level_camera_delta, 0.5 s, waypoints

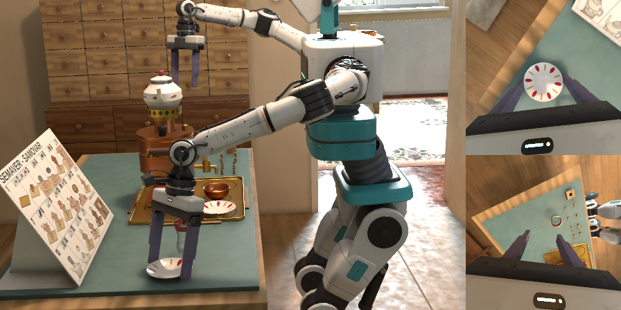R -186 389 2270, -7 99 -12, 86 0 -51, 71. L -171 642 1338, -18 97 -18, -70 0 71, 104. Base. Camera 675, -1 28 96, 100 4 0

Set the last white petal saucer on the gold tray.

R501500500 L497467501500500500492 B500500500
